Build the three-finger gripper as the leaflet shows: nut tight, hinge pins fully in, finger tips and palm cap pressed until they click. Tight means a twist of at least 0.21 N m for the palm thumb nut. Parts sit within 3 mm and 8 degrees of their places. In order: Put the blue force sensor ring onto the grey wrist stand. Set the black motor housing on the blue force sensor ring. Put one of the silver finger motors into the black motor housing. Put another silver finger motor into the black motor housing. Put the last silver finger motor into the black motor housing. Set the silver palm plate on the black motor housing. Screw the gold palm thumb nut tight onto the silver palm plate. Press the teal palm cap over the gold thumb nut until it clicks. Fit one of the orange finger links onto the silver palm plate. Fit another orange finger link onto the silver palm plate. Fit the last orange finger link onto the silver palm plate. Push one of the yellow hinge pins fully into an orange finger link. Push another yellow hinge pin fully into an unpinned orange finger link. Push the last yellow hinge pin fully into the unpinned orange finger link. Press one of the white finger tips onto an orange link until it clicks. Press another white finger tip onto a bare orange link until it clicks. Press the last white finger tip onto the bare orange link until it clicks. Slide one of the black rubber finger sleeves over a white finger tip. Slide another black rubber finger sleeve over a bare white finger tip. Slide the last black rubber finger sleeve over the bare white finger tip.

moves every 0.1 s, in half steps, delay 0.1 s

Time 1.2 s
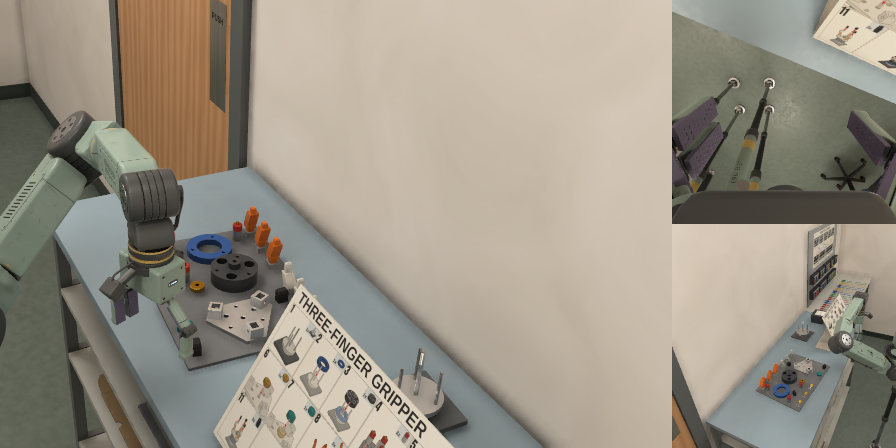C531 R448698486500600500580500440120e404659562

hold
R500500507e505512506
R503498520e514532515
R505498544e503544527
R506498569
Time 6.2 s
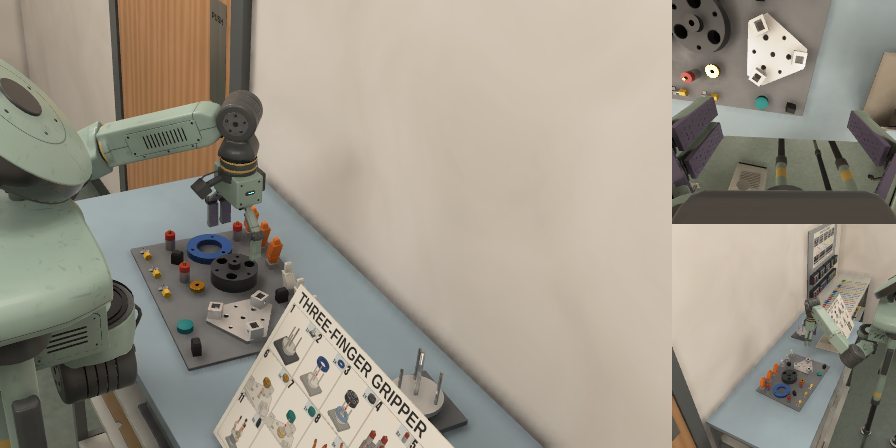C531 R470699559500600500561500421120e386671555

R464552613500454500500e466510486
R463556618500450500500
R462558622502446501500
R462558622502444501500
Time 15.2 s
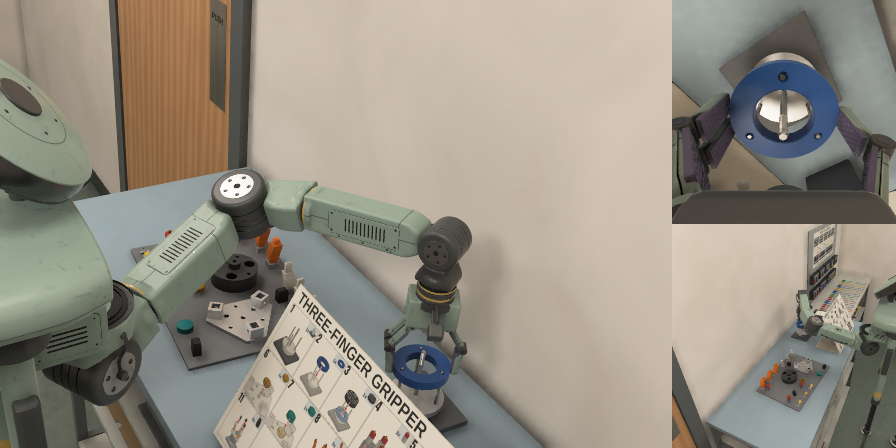C531 R556727512500600499600500494099e474676550

R500544500
R498538499
R498530499
R500520500
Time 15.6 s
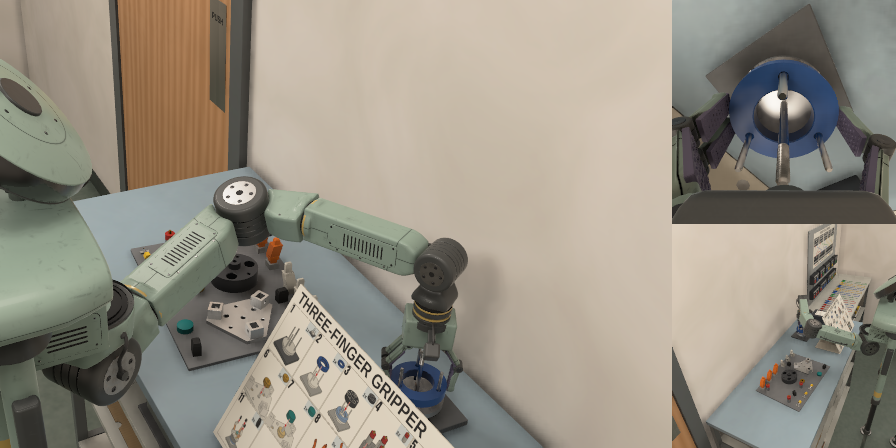C531 R556737512499600499600500494099e475680552

R500512500
R500506500
R500502500
hold
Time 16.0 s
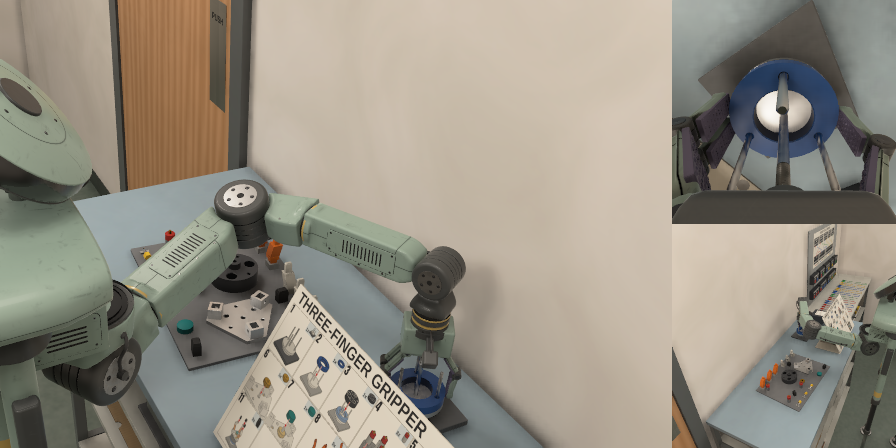C531 R556739512500600499600500494099e475681552

hold
R500504500500500500517
hold
R500502500
hold
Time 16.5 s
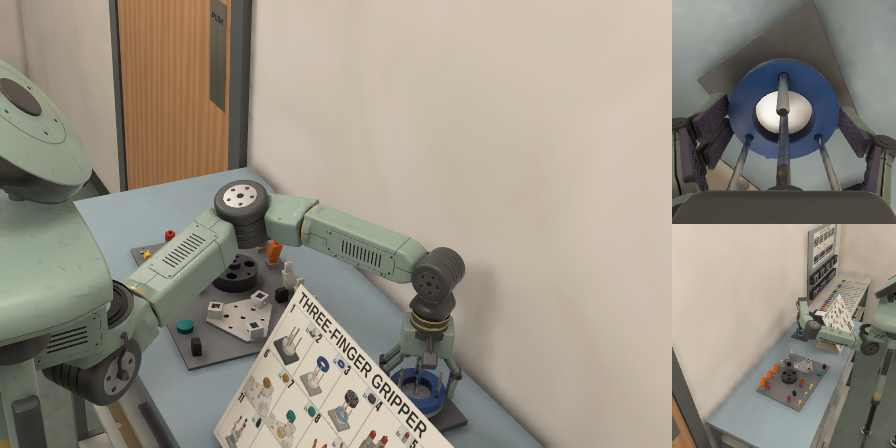C531 R556739512500600499600500494109e475681552

hold
hold
R500494500
R500482500
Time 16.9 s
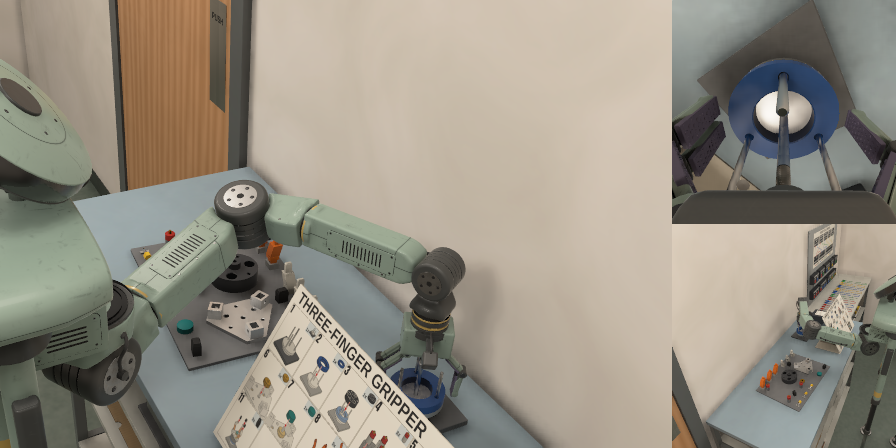C531 R556739512500600499600500494117e475681552

R495462505
R486440513
R469426531
R446428553
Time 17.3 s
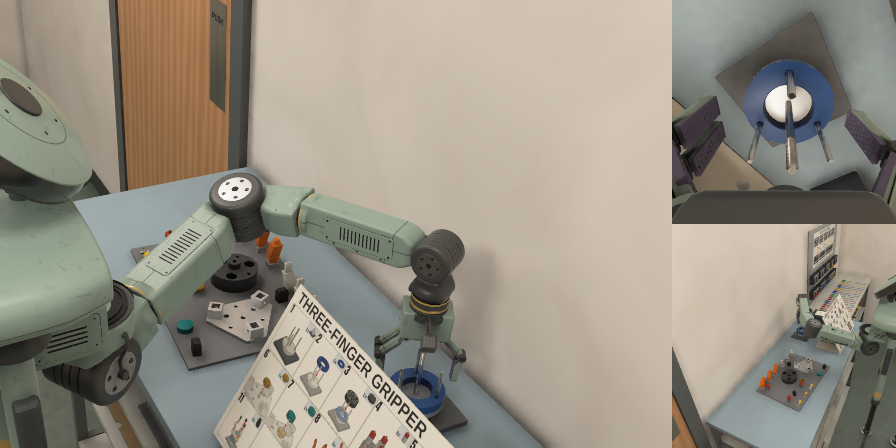C531 R552728515500600499600500494117e471676553

R425444575
R411466587
R408486591
R406498592
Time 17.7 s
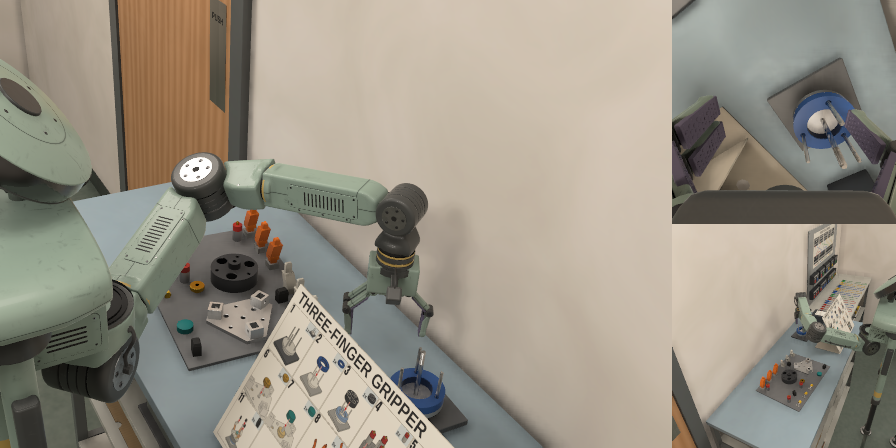C531 R535719532501600499600499494117e450673561

R406504592
R405508596e390510521
R403508595
R406508592
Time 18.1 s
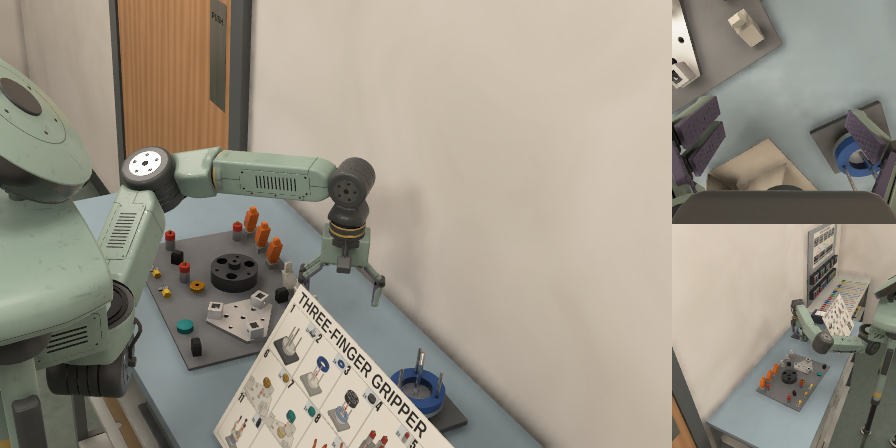C531 R515720552501600499600499494117e427676566

R406508592
R406506592
R405506594502500501500
R405506594
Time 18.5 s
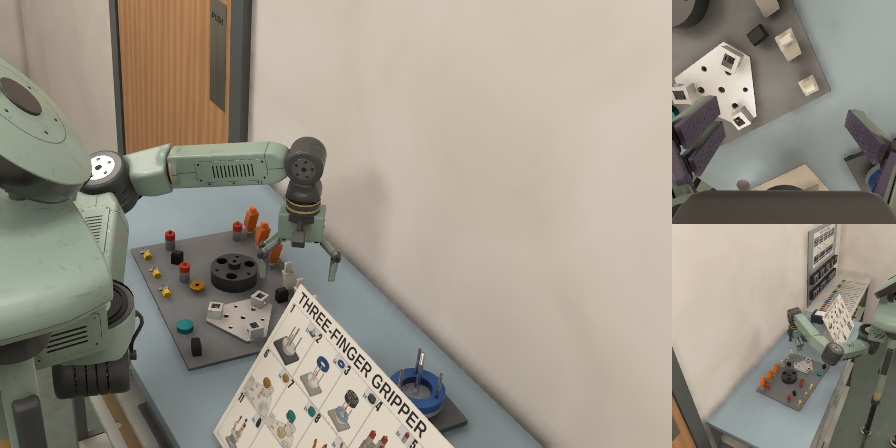C531 R495722571501600499600499494117e407681566

R405508594e423494477
R408508593e431484472
R412510585e444496478
R423518574
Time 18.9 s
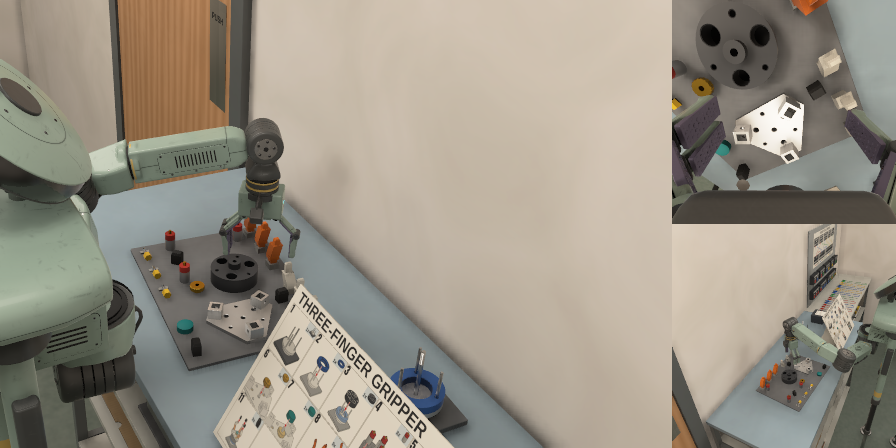C531 R476723590501600499600499494117e392681561

R440530560
R463540537
R482540520
R494532507
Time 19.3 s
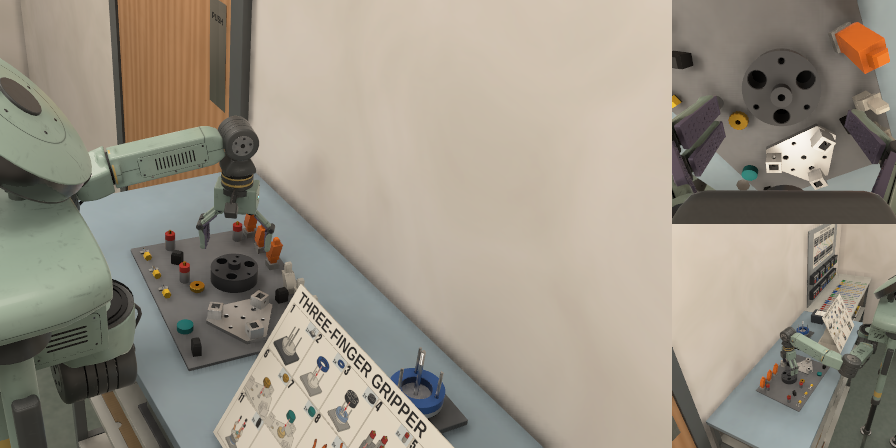C531 R467731600501600499600499494117e387685560

R499520502
R500508500
hold
hold
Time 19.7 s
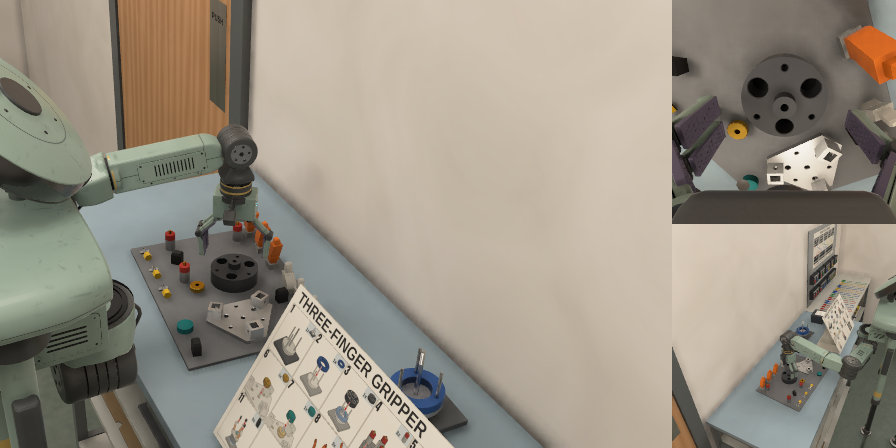C531 R466733600500600500600500494117e386687560

R500512500
R501528498
R501544498
R500548500
R500542500
